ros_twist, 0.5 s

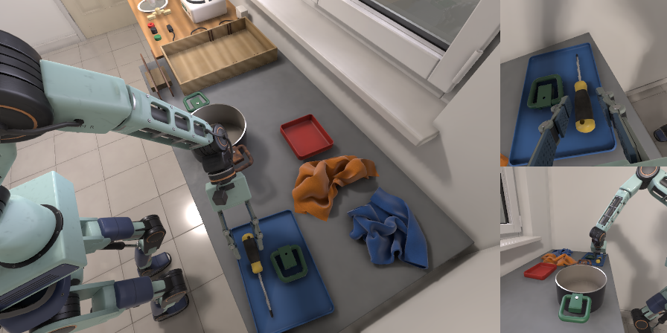R 463 -257 56, -12 -72 -68, -99 16 1, 47. Base. Camera 436 -413 680, 20 49 -85, 87 -49 -7

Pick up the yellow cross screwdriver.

twist: {linear: {x: 0.015, y: 0.005, z: -0.040}, angular: {x: 0.00, y: 0.00, z: -0.09}}
gripper: {position: 0.047}
cmd_vel: {linear: {x: 0.001, y: 0.000}, angular: {z: 0.000}}
